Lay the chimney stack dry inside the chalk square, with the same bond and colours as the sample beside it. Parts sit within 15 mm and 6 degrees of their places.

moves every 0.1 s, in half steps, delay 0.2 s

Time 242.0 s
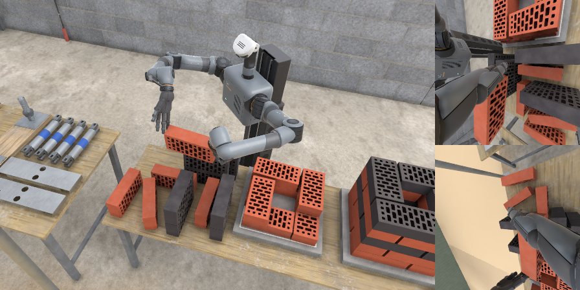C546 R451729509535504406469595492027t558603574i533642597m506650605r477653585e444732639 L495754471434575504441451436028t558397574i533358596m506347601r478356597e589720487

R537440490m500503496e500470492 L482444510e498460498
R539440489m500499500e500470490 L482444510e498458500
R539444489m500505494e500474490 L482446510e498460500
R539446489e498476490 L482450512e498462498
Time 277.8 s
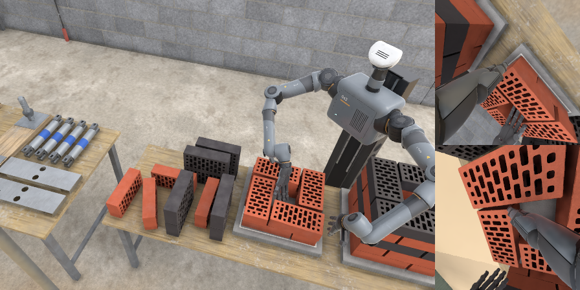C546 R602808463537512408481598506026t558603574i533642597m506650605r478644597e587753590 L626802425427545551437426475028t558397574i533357597m506347602r478356597e716715424

Rm500499500
R500500500i500500499m500505494
Ri500501498
R498500500
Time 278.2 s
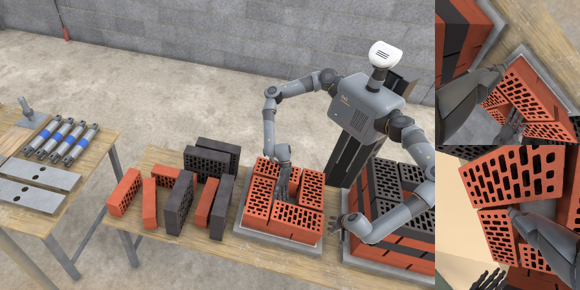C546 R602808464537512408482598505025t558603574i533643597m506647608r478644597e587753590 L626802425427545551437426475028t558397574i533357597m506347602r478356597e716715424

Ri500501498
Rm500499500
Ri500502497m500503496
hold
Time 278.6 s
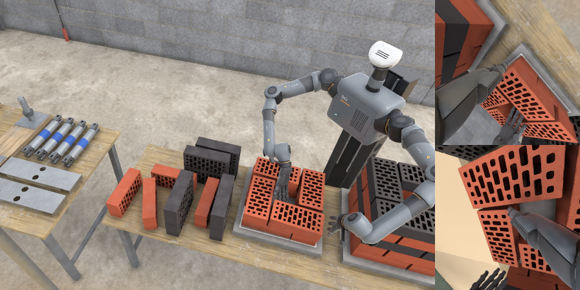C546 R602808464537512408482598505025t558603574i533641599m506648607r478644597e587753590 L626802425427545551437426475028t558397574i533357597m506347602r478356597e716715424

R499500496i500503497
R495500489 L498500500
R492498481
R489498478 L498500500
R489498480m500499500 L498500500
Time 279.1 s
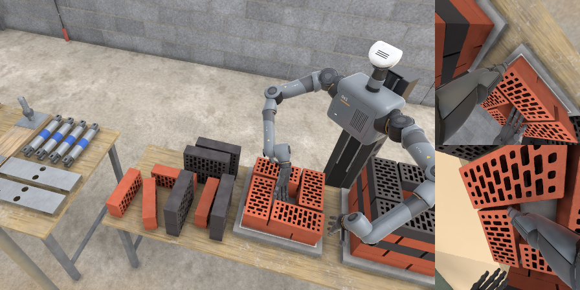C546 R601808462537512408482598506027t558603574i533643597m506650606r478644597e587753588 L626802425427545551437426475028t558397574i533357597m506347602r478356597e716716424

R491500486i500499500m500503496
R496500499
R503500512 L498502498
R509500521i500498502
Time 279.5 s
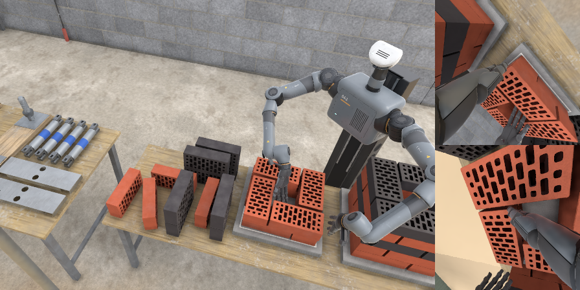C546 R600808460537513408482598507027t558603574i533644595m506649607r478644597e587753587 L625802426427545551437426475028t558397574i533357597m506347602r478356597e716716424

R509500523
R507500515i500499501
R501500506m500499500
Ri500501500m500503496
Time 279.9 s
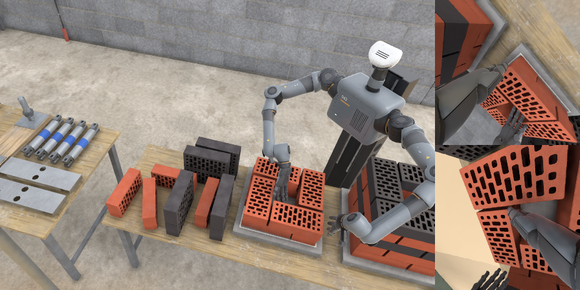C546 R602808464537512408482598506026t558603574i533642596m506650606r478644597e587753591 L625802426427545551437426475028t558397574i533357597m506347602r478356597e716716424

Rm500504495
R502498500
R502488502
R500478502
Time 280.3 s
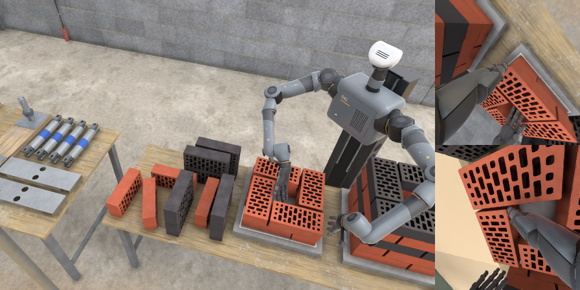C546 R602808464537512408482598506027t558603574i533643596m506649606r478644597e587753591 L625802425427545551437426475028t558397574i533357597m506347602r478356597e716716424

R498464500m500499500
R500454500m500503496
R502442502 L500496500
R502436502 L500492500
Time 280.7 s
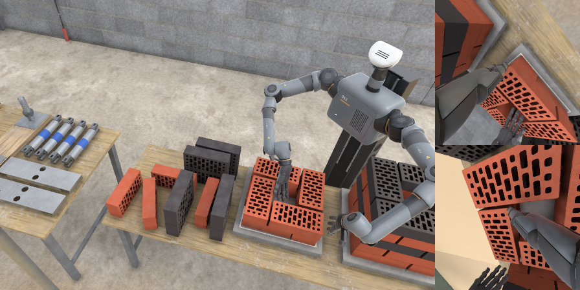C546 R602802464537512408482598505026t558603574i533643596m506648607r478644597e585749592 L625802426427545551437426475028t558397574i533357597m506347602r478356597e716716424

R500428502 L500476500
R502420502 L500458500
R500414502m500499500e489452507 L498438500
R497410503m500503496 L498424502500498500500
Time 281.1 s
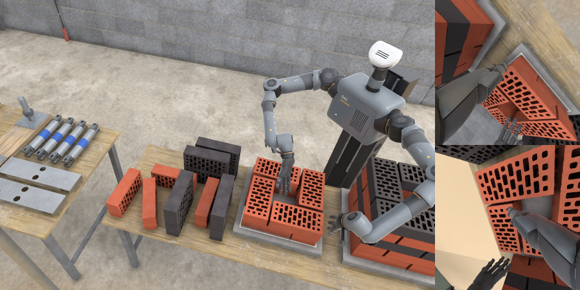C546 R602787464537512408482598506027t558603574i533643596m506650606r478644597e583741593 L625798425427545551437426475028t558397574i533357597m506347602r478356597e717714424

R484414510500498500500 L492420510500494498500e514466507
R469424517 L484428518502492498500e508470506
R450438525498498502500 L474442528501486496500
R434452533498496502500 L463454535501480496500
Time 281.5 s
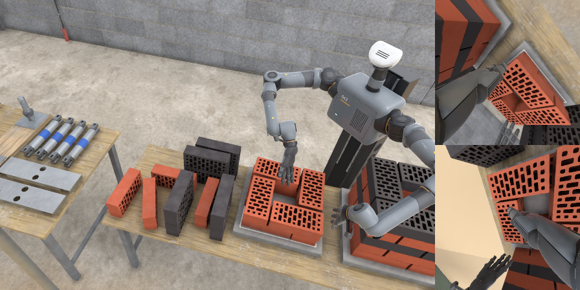C546 R598767466538513408481598506027t558603574i533643596m506649606r478644597e582731596 L623781427425546548438427473028t558397574i533357597m506347602r478356597e721707425

R421464540 L458466540503476493500
R415472544500496502500m500499500 L457476545505476493500
R414482544m500503496 L457488546505474493500
R412492544498498502500m500504495 L458498548505474493500
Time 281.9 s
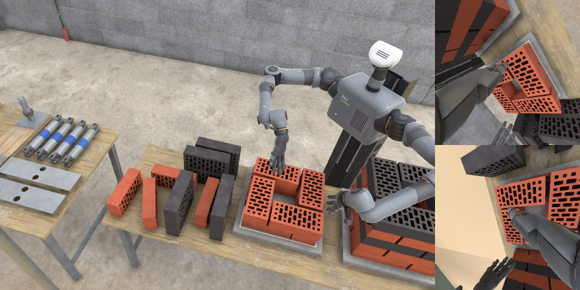C546 R584758474539513409480598505027t558603574i533643596m506650606r478644597e583730604 L616773434421549537439430463028t558397574i533357597m506347602r478356597e719704426

R412504544498496502500 L458508548505474493500
R412514546498496502500 L458518548504474491500e461492500
R412522544499498504500 L460526550504474491500e455492502
R412524544499498504500m500499500 L460530552505472493500
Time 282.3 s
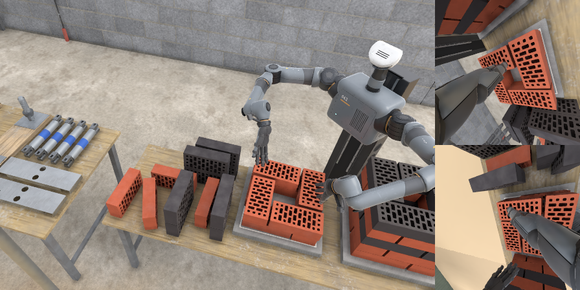C546 R565758484542513410478598505027t558603574i533643596m506650606r478644597e584732608 L606774444418553523444435449028t558397574i533358597m506347602r478356597e712703426

R414524544500496502500m500503496 L462532551505474493500
R414524544500498502500m500499500 L462530551506474492500
R419522541500498502500m500505494 L466528549506476492500
R429520539500498502500 L469526546505478493500
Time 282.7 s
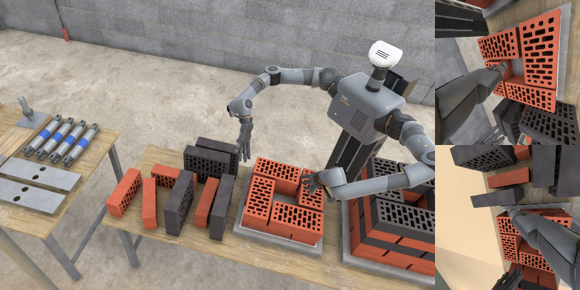C546 R543763495544514411476597503026t558603574i533643596m506648607r478644597e584735607 L596782456419558506453441434028t558397574i533358597m506347602r478356597e701703426

R443516529498498502500 L475518536505484495500
R458512522 L483514526505488495500
R479506509m500499500 L493508514
R494500501m500503496 L499502504500498500500
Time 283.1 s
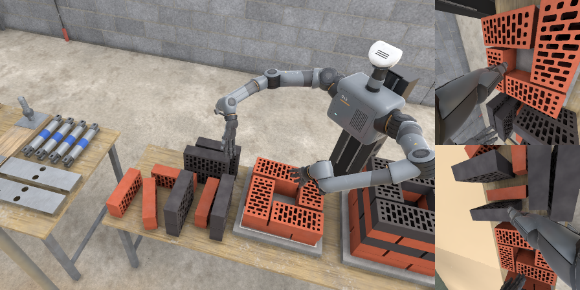C546 R531767501545514412475597503027t558603574i533643596m506650606r478644597e583737602 L591786464421561498459445427028t558397574i533358597m506347602r478356597e692703428

hold
hold
hold
B495500499
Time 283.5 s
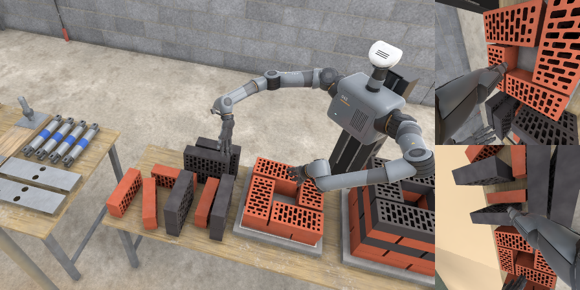C546 R529767502545514412475597503027t558603574i533643596m506649606r478644597e583737602 L591787465421562496461445426028t558397574i533358597m506347602r478356597e691703429

Rm500499500 B485500499
Rm500503496 B474500499
B464500498
B455500498
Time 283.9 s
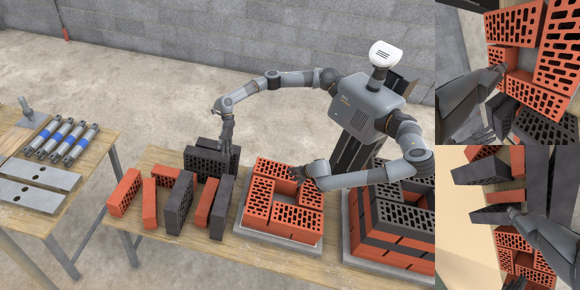C546 R532768504545514412475597503026t558603574i533643596m506648607r478644597e588737605 L593788466422562497460446426028t558397574i533358597m506347602r478356597e696703432

B447500497
B441500497
B437500497
B434500497
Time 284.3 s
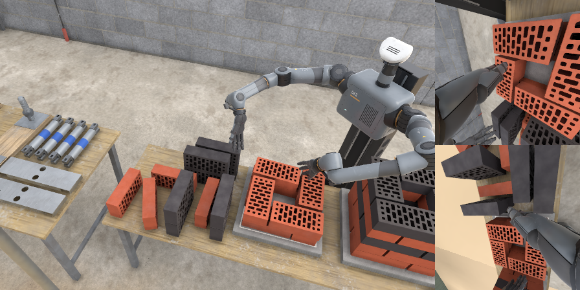C546 R550768516544514412475597503027t558603574i533643596m506649606r478644597e608737618 L611787479421562497460446426028t558397574i533358597m506347602r478356597e714703444

B434500497
B436500497
B440500497
B445500498
